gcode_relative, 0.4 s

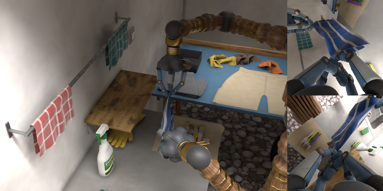R 594 -69 1265, -5 33 -94, 99 16 0, 0, tips 0 -3 174, -25 0 111, 8 13 180, 18 0 144. L 547 189 1235, 58 -68 -44, -69 -13 -71, 0, tips 0 5 175, -27 0 110, 0 -14 180, 12 0 139. Base. Camera 279 1205 2206, 27 -76 -59, -95 -32 -1

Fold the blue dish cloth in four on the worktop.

T2 G91 G1 X-0.4 Y-0.4 Z-0.3
